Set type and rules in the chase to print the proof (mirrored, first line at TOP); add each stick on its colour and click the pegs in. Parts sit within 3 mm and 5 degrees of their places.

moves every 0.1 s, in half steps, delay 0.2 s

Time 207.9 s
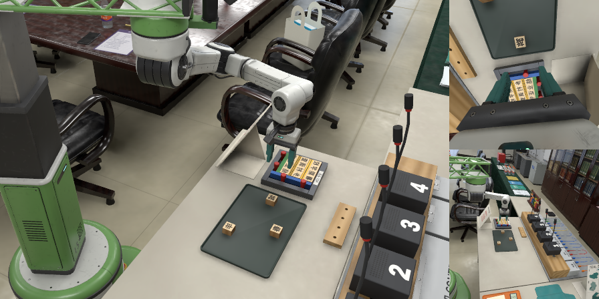C538 R552729529500600500410500543060e501672594

hold
hold
hold
hold
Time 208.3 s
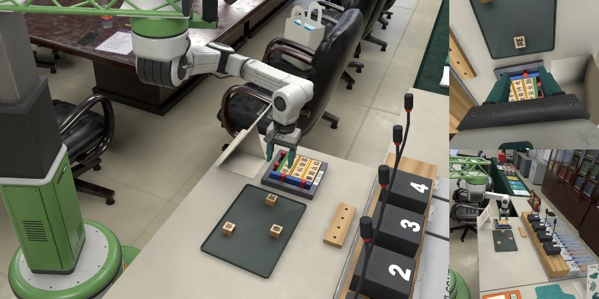C538 R552730529500600500410500543060e501672594

hold
hold
hold
hold
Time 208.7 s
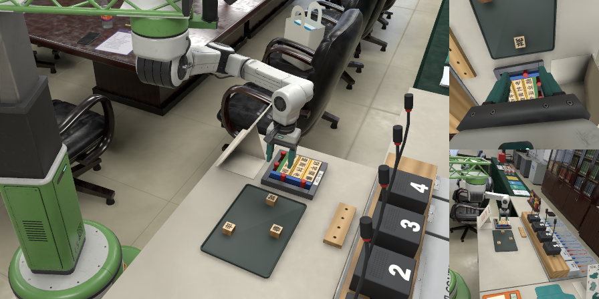C538 R552730529500600500410500543060e501672594

done
